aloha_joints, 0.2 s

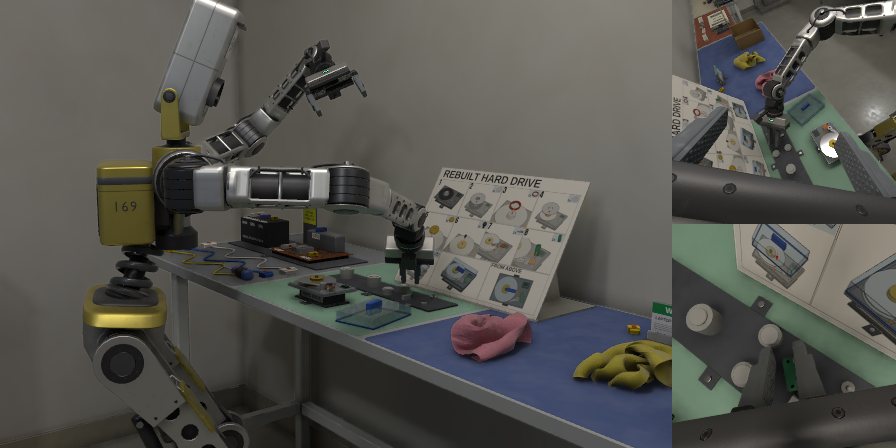R joints 91 22 -108 73 -67 39 -28, 575 -8 845, 23 54 -81, 92 -39 0, 20. L joints 102 48 -52 77 -50 92 -60, 450 171 1258, 9 -84 -53, -91 15 -39, 110. Torso joints 346. Base. Camera -43 -1687 1259, 25 96 -16, 97 -25 0
[1.788, 0.830, -0.912, 1.343, -0.865, 1.611, -1.046, 1.00, 1.584, 0.388, -1.893, 1.266, -1.168, 0.687, -0.481, 0.18, 0.346, 0.000, 0.000, 0.000]

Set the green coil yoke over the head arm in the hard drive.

[1.788, 0.830, -0.912, 1.343, -0.864, 1.611, -1.046, 1.00, 1.573, 0.386, -1.894, 1.260, -1.171, 0.681, -0.486, 0.18, 0.346, 0.000, 0.000, 0.000]
